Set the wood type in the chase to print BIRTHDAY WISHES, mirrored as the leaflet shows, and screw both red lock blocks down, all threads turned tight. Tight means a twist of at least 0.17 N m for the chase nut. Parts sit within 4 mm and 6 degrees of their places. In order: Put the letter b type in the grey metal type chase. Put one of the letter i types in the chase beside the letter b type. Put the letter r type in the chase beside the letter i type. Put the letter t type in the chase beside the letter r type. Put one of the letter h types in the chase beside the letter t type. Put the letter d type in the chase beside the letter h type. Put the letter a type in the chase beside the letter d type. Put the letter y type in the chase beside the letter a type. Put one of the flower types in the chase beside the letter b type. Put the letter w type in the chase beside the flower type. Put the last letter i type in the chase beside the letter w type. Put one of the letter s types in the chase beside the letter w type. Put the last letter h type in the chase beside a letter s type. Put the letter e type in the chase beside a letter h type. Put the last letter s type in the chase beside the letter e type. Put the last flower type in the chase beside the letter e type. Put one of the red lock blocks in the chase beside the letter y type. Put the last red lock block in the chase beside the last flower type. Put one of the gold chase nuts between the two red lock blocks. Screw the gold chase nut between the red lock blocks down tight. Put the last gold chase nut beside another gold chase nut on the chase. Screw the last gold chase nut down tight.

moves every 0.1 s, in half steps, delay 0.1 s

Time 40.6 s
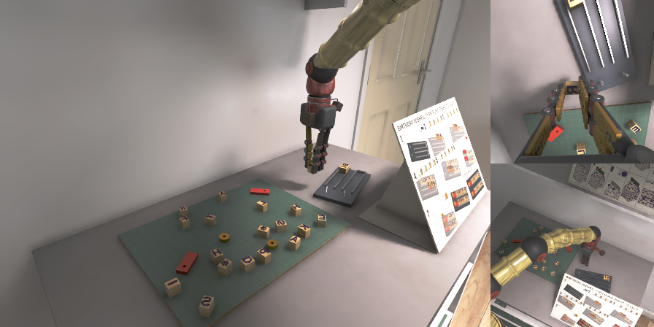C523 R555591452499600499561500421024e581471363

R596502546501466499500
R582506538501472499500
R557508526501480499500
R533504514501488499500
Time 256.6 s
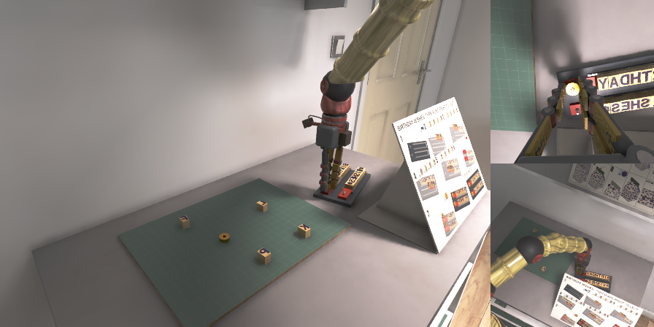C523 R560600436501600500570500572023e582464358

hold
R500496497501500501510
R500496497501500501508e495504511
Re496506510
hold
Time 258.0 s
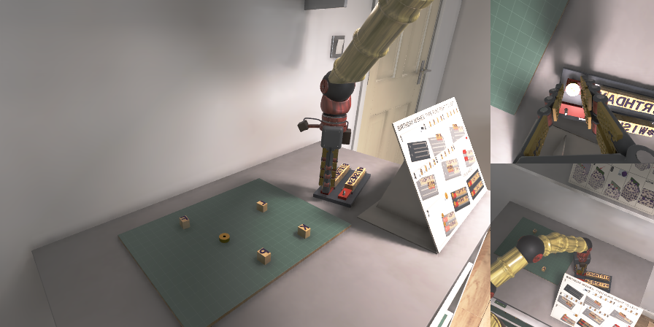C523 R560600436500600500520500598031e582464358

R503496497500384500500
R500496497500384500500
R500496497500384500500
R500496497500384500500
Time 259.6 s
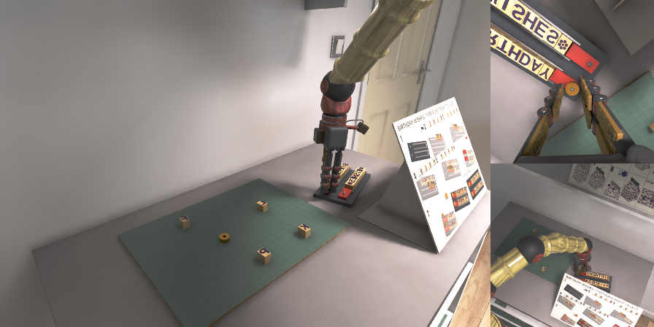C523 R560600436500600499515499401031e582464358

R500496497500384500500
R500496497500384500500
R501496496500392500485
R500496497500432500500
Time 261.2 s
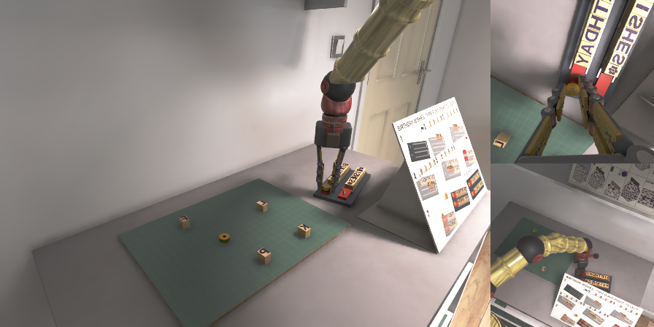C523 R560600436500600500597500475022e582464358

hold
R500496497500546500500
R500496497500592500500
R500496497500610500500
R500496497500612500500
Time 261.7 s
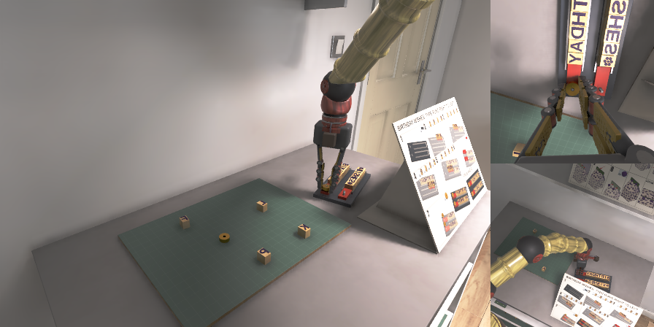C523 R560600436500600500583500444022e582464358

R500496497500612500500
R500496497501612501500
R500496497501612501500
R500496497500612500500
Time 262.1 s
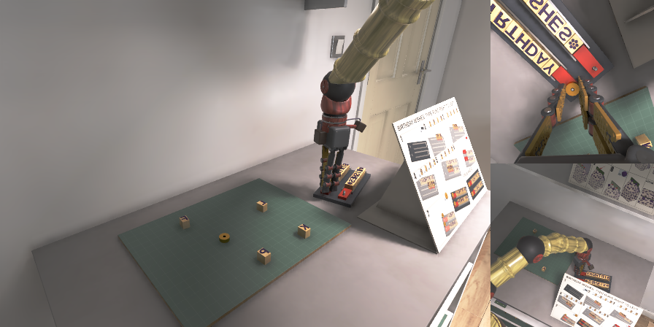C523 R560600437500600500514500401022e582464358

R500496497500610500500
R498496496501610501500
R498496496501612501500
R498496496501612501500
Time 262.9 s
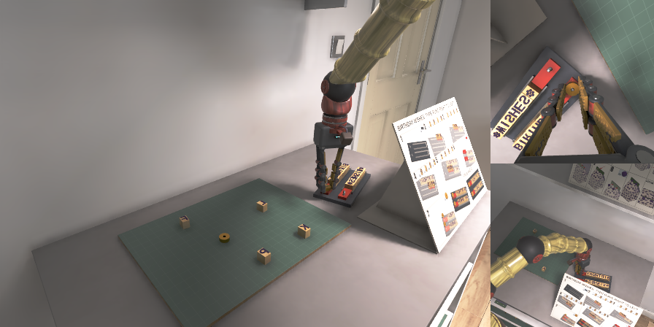C523 R560600436500600500400500496022e582464358

R498496496501612501500
R498496496501612501500
R500496497500612503500
R500496497500610503500
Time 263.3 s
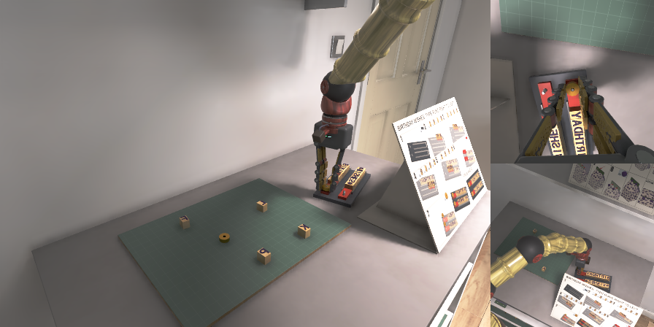C523 R560600436501600500423500564022e582464358

R500496497501604501500
R500496497500596500500
R500496497500590500500
R500496497500584500500
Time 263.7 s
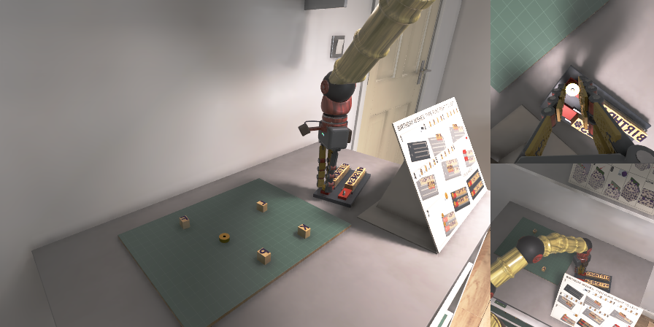C523 R560601436500600500492500600022e582464358

R501496496503574500500
R501496496501564499500
R501496496500556500500
R501496496500546500500
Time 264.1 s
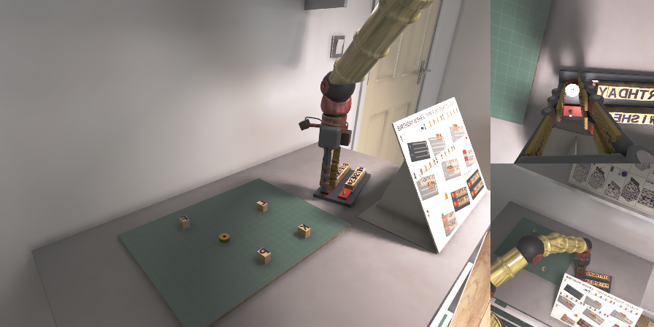C523 R560601437500600500553500585023e582464358

R501496496500528500500
R500496497
hold
hold
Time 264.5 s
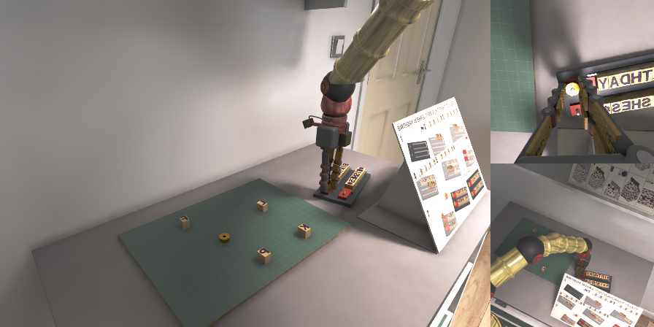C523 R560601436500600500570500572022e582464358

R500496497500516500500
R500496497500530500500
R500496497501536501500
R500496497501532501500
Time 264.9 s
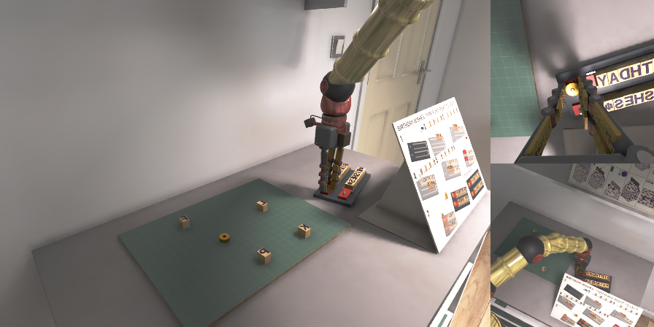C523 R560601436500600499577500564023e582464358

R500496497500520500500
hold
hold
R500496497500502500512
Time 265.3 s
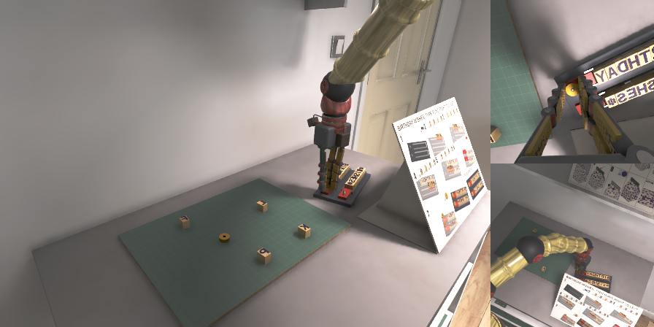C523 R560601436500600500586500551022e582464358

hold
hold
hold
hold
hold
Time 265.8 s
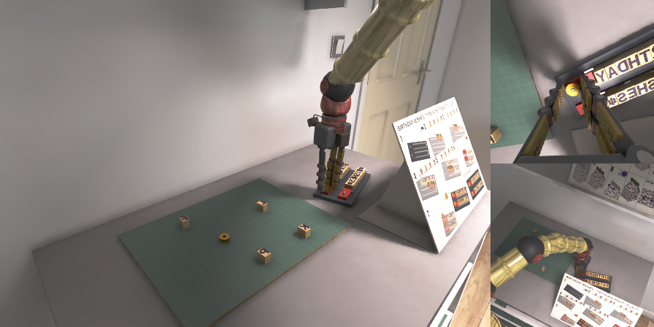C523 R560601436500600499586500551034e582464358

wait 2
R501488496
R501480496
R497472494500496500500
R491468492500490500500
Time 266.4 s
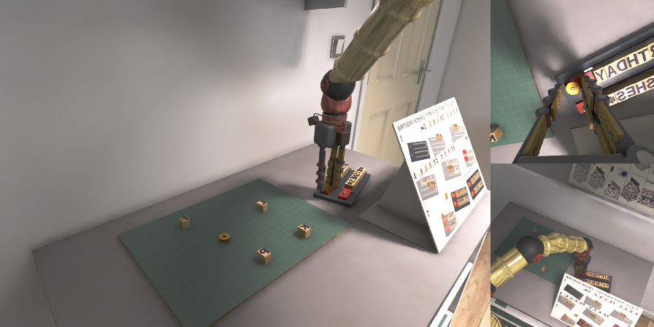C523 R560599436500600499586500551034e582463358

R474472481503474500500
R458480466500454500500
R439488451500432500500
R424492443500418500500
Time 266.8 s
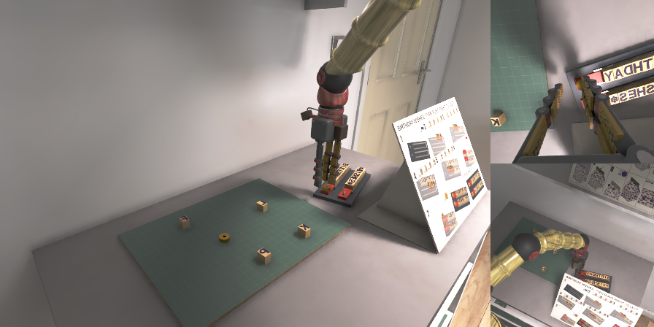C523 R555594432500600500575500567035e580459354

R414496436500410500500
R413496435500408500500
R414496434499408499500
R416496435499406499500
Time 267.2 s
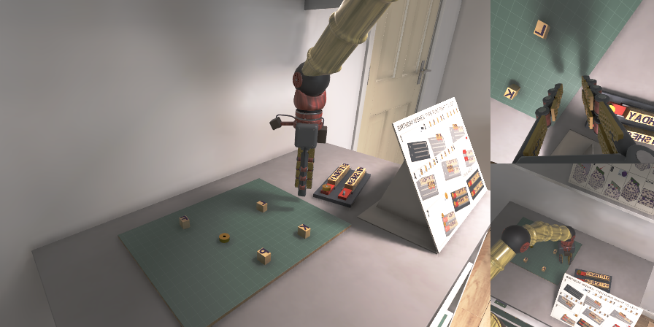C523 R539594421500600501527499596034e571455347

R416496435499406501500
R416496435499408501500
R414494436499408501500
R413496435499406501500
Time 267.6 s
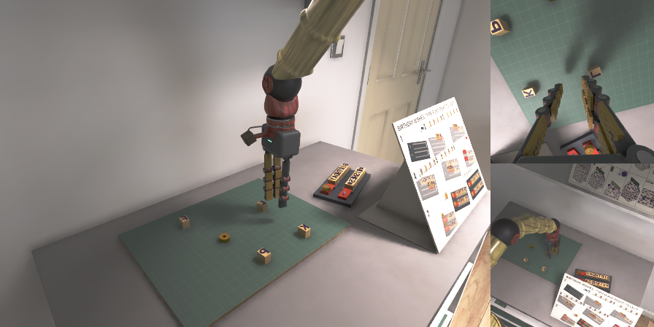C523 R518594406500600501451500587034e561454340

R413498435500406500500
R416498438500408500500
R424498443499418501500
R436498451499430501500
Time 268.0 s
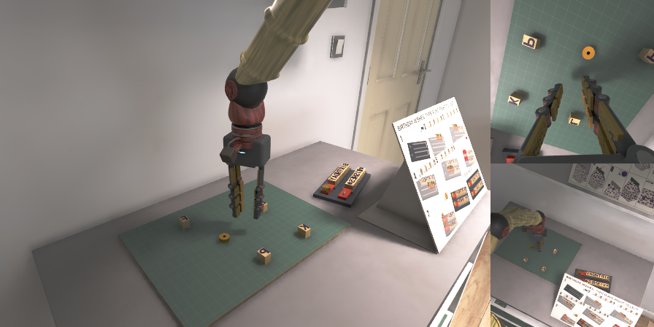C523 R500594392501600501406500534034e551454333

R456498465499450501500
R474498478499468501500
R490498490499486501500
hold
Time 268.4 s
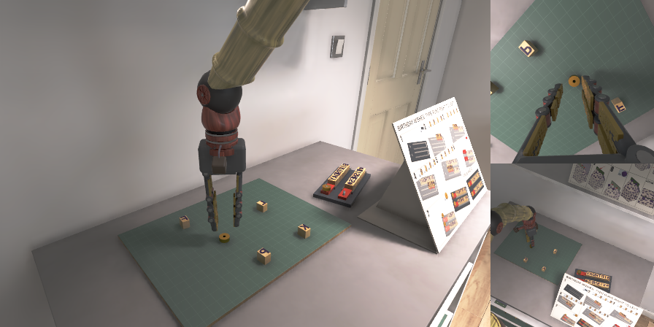C523 R489594385500600500400500497035e546455329

R503498500500500500500
hold
hold
R503496500
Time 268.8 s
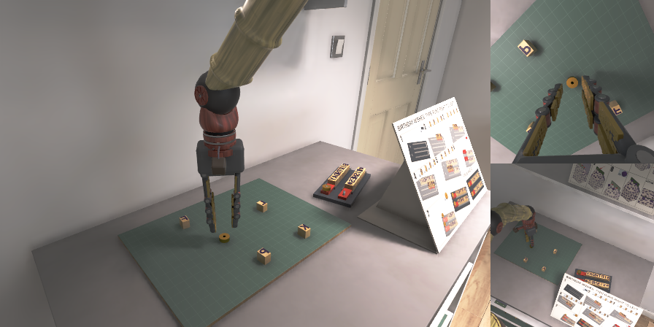C523 R488594384500600500400500493034e545455329

hold
R504496501
R506496503
hold
hold
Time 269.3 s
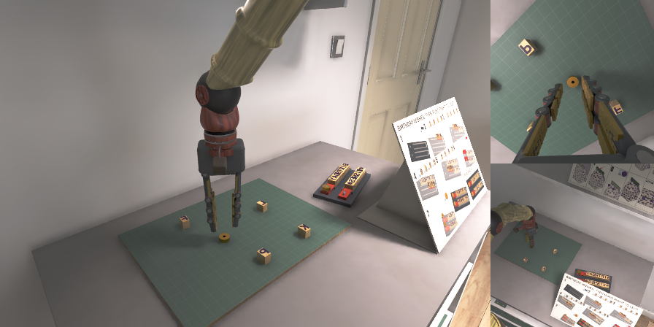C523 R489594384500600500400500493034e546455329

hold
R501506499
R499516499500498500500
R499526499
R500526500
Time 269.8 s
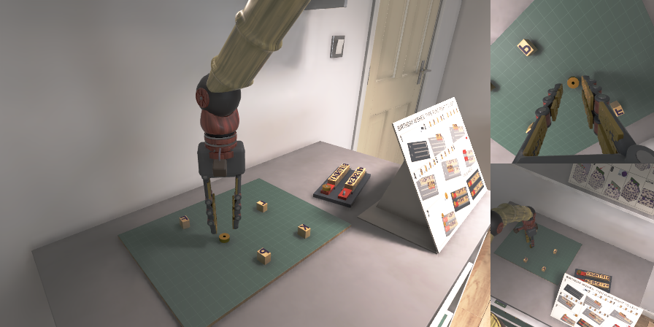C523 R489596384500600500400500492034e545457329

R503524500
R503522500
R504516498
R503508500
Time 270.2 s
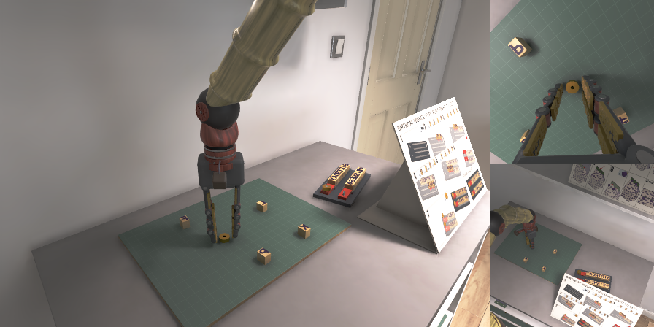C523 R488602384500600500400500492034e543461331

hold
hold
R501496499500500500483
hold
hold
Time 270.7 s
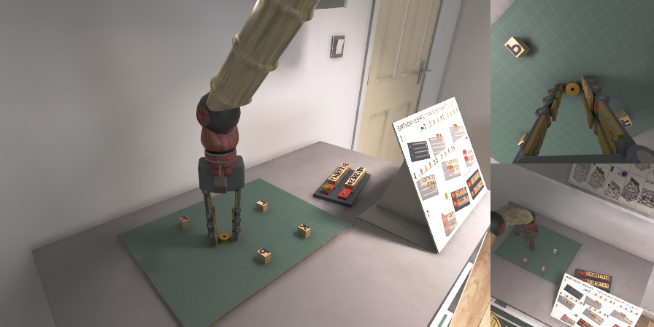C523 R488604384500600500400500492034e543461331

hold
hold
hold
hold
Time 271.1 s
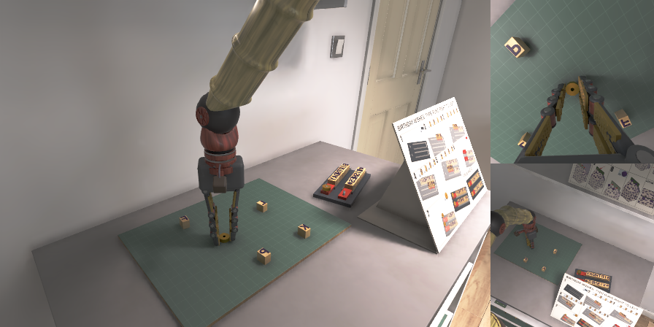C523 R488604384500600500400500492023e543461331

R503498500500500500493
R503498500500500500504
hold
hold
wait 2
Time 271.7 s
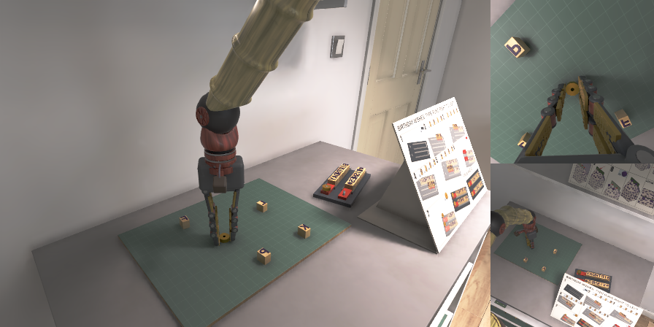C523 R488604384500600500400500492023e543461331

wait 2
R503488500
R503476500
R503462500
R507456501500494500500
R522456509500480500500
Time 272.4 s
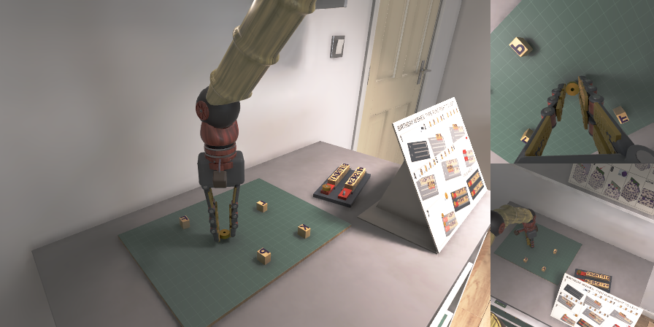C523 R489600384500600500400500492023e544459330

R537462519499466501500
R559474531499446501500
R576486538500430500500
R588494544501420499500
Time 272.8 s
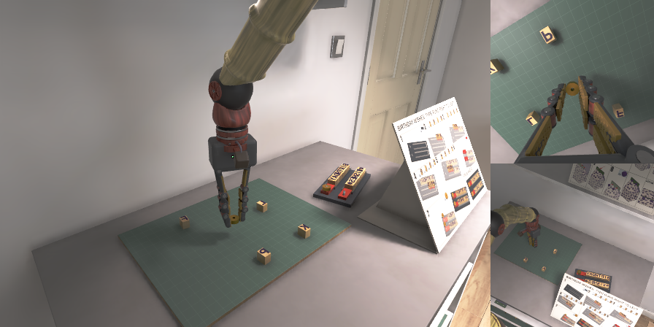C523 R496593388499600500406499467023e550453331

R591498544500414497500
R591498544500412497500
R591498544501412499500
R591496544501412499500
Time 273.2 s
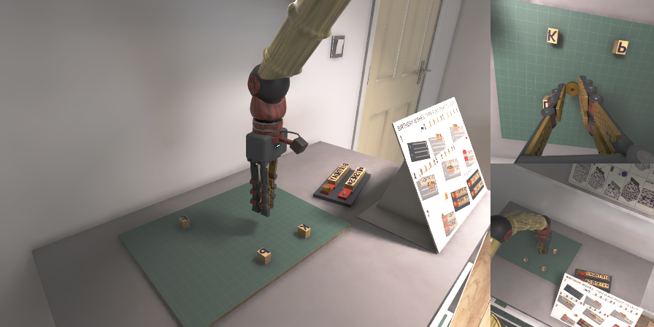C523 R515593398500600500443499418023e560451336

R591494544501412499500
R591496544501412499500
R591498544501412499500
R591498544500412497500
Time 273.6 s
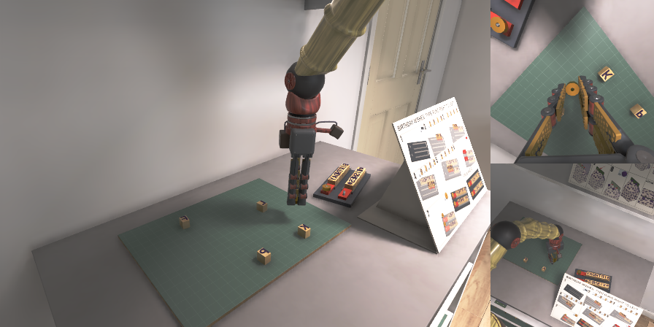C523 R532592407499600500497500400023e570450341

R589496542500412497500
R588496544501412499500
R586498542501414499500
R580502537501422499500
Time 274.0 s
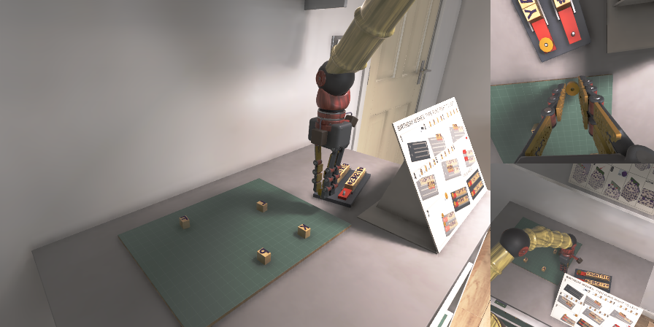C523 R554593418500600499566500425023e580451346

R568506530501434499500
R547508520501452499500
R527504512501470499500
R513500504501486499500
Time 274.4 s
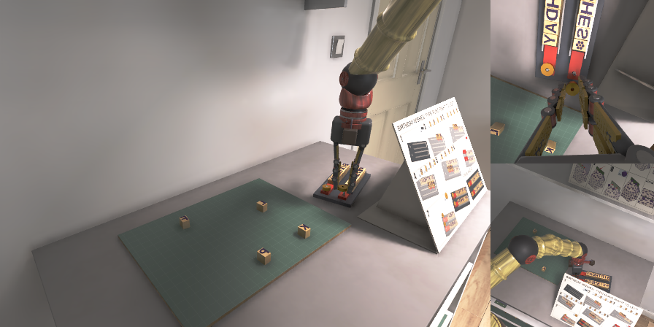C523 R568595425500600499594500465023e587453351

hold
hold
hold
hold
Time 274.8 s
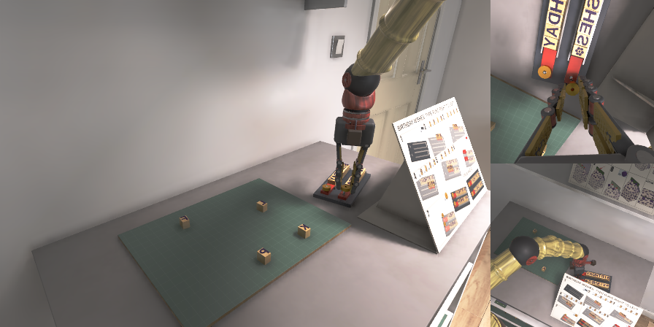C523 R570595426500600500596500470023e588454351

hold
R498496496
R497496494
hold
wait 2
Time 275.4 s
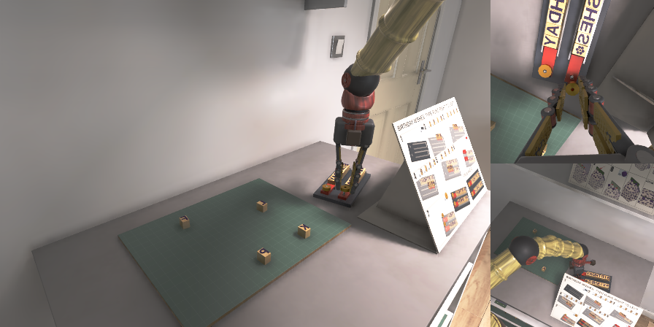C523 R569595426500600500596500470023e588454351

R504498507
R506500514
R506502514
R503500511
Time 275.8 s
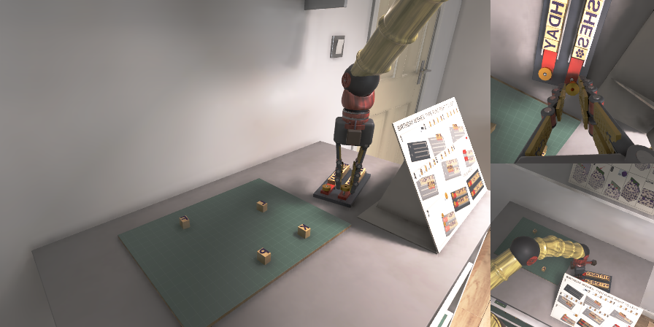C523 R570595427500600500595500470023e588455352

R502498504
hold
R500500497
R500502497
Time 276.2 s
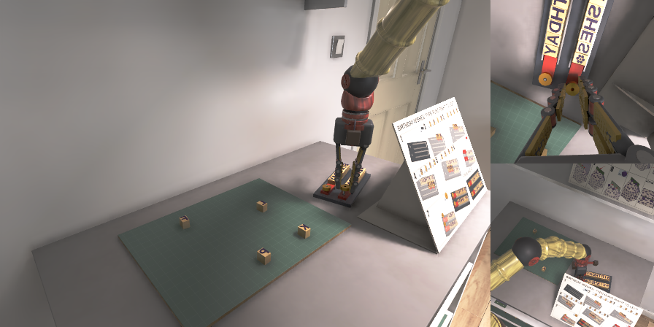C523 R571596429500600500596500470023e588456353

R500506497
R500506497
R500504497
R500502497
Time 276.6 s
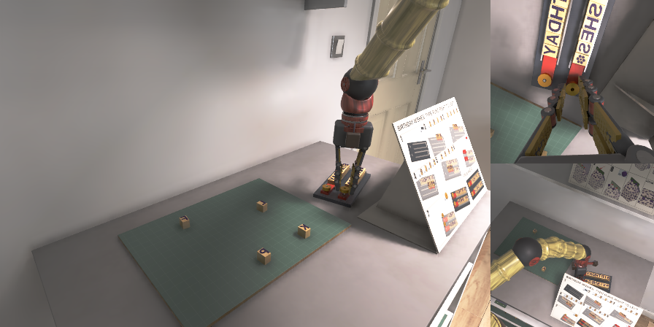C523 R571598429500600500596500470023e588457354

R500500497
R500500497
hold
hold
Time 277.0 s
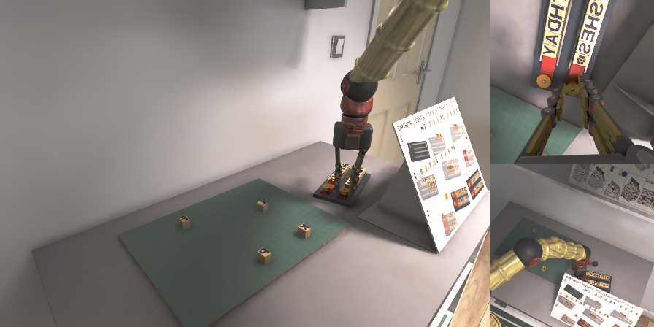C523 R571599429500600500595500470023e588458354

R500498497500548500500
R500496497501596501500
R500496497501616501500
R500496497501616501500
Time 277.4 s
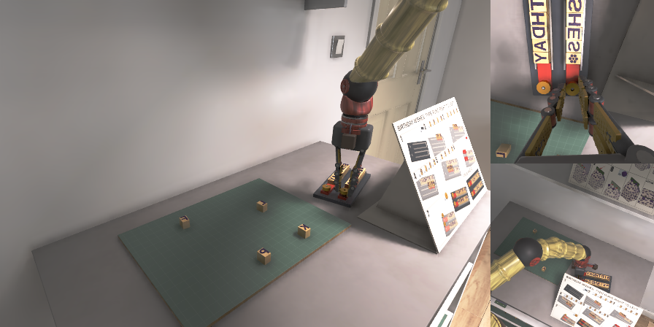C523 R571599429500600500580500440023e588458354

R500496497501616501500
R500496497501616501500
R500496497501616501500
R500496497501616501500
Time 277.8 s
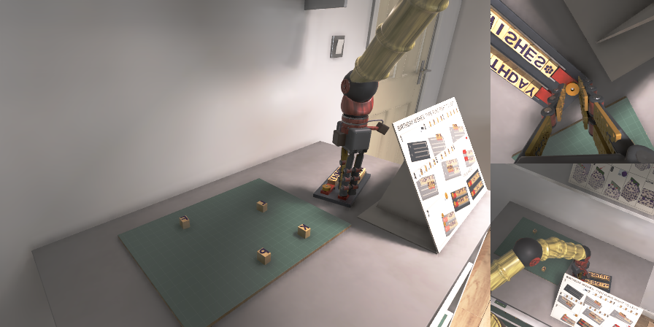C523 R571599429500600500505500400023e588458354

R500496497501618501500
R500496497501618501500
R500496497501616501500
R500496497501616501500
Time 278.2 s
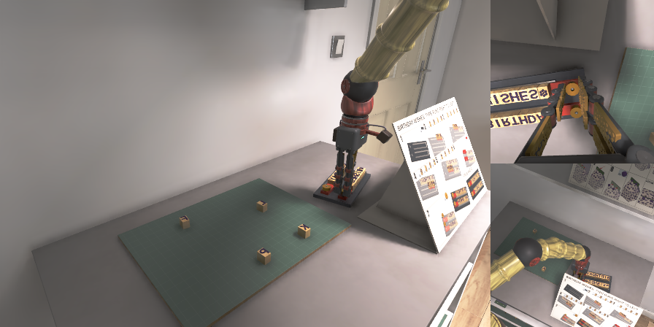C523 R571599429500600500426500432023e588458354

R499496499501616501500
R499496499501616501500
R499496499501616501500
R499496499501616501500
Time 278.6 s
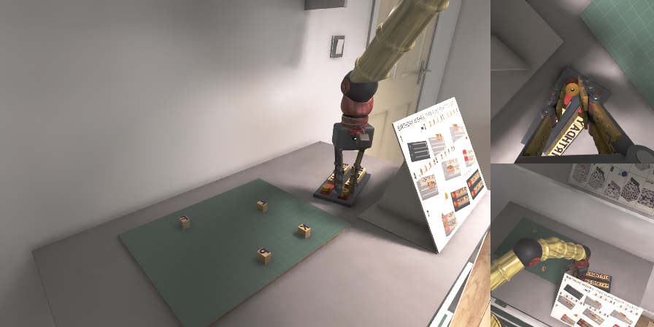C523 R571599429500600500401500513023e588458354

R499496499501616501500
R499496499501616501500
R499496499501616501500
R500496497503618500500
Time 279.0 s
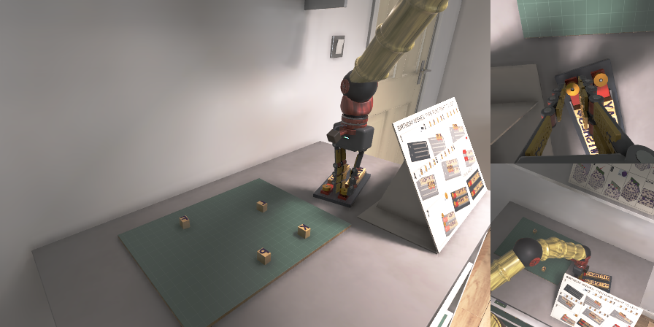C523 R571599429500600499446501584023e588458354

R500496497503618500500
R500496497501616501500
R500496497501616501500
R500496497501608501500
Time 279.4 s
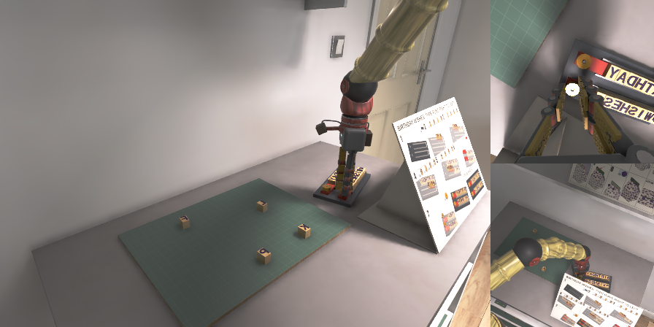C523 R570599429500600500530500595023e588458354

R500496497500568500500
R500496497500524500500
hold
hold
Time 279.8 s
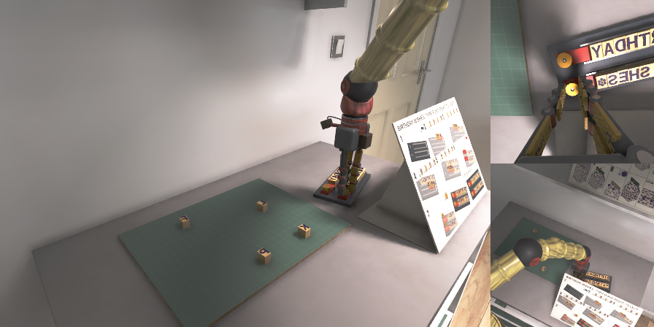C523 R570599429500600500573500568023e588458354

R500496497500500500510
R500496497500500500509
hold
hold
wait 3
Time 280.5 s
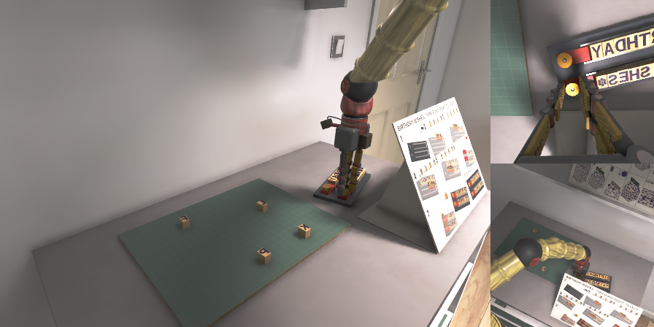C523 R570599429500600500573500568030e588458354

hold
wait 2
R500496497500452500500
R500496497500404500500
R500496497500386500500
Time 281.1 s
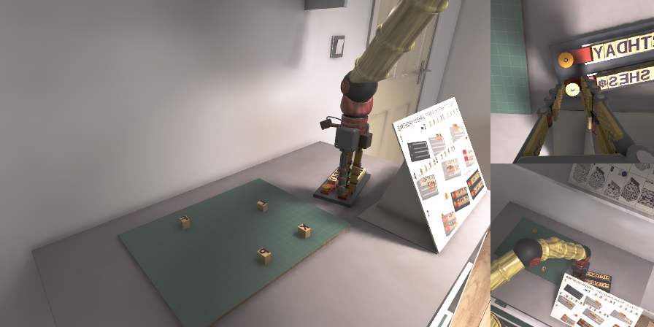C523 R570599429500600500563500577032e588458354

R501496496500384500500
R503496497500382500500
R501496499500384500500
R500496497500384500500
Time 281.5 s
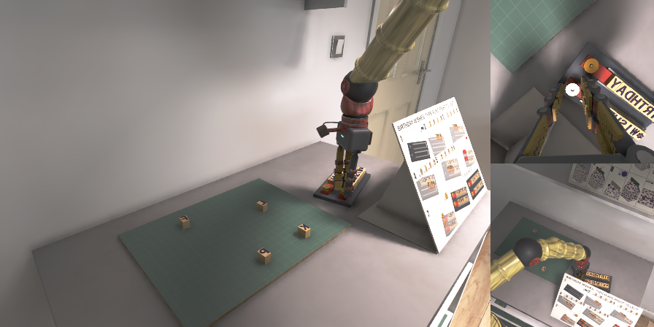C523 R570599429500600500482500598032e588458354

R500496497500384500500
R500496497500384500500
R501496499500384500500
R501496499500384500500
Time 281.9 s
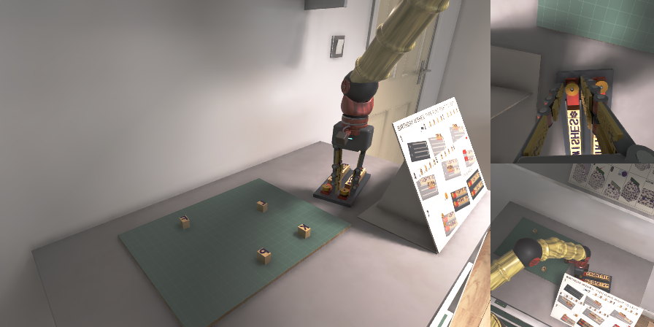C523 R570599429500600500419500559032e588458354

R500496497500384500500
R500496497501384499500
R500496497501384499500
R500496497500384500500
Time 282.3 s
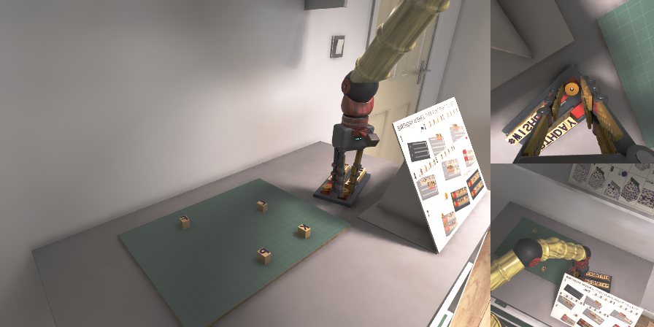C523 R570599429500600500403500476032e588458354

R501496499499384499500
R501496499500384500500
R500496497500384500500
R501496496500384500500
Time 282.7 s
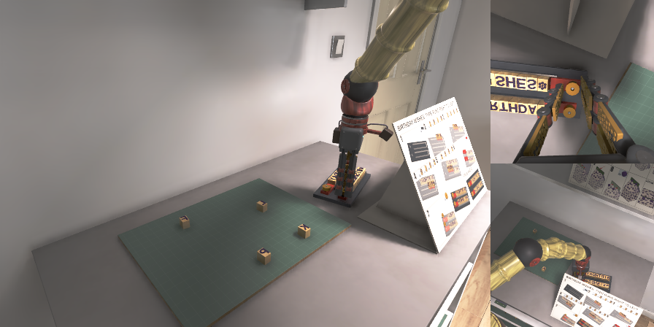C523 R571599429500600500456500410032e588458354

R500496497500382500500
R500496497500384500500
R500496497501384499500
R500496497501384499500
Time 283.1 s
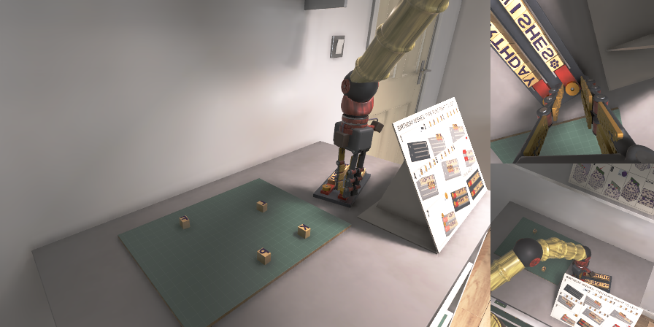C523 R571599429500600499541500409032e588458354

R500496497500392500486
R500496497500432500500
R500496497500476500500
R500496497
